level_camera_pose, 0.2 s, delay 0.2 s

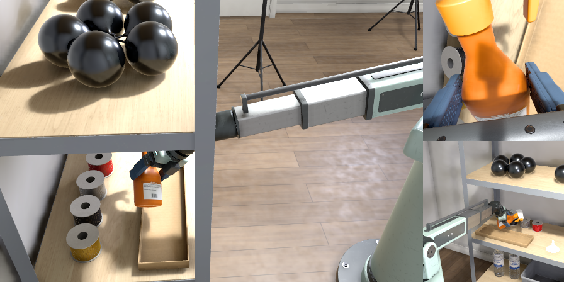R -162 793 841, -64 77 5, 70 56 45, 79. Camera 915, 2 62 78, 100 -2 0
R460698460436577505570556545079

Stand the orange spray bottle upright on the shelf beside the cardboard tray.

R452695465425564517557550565069
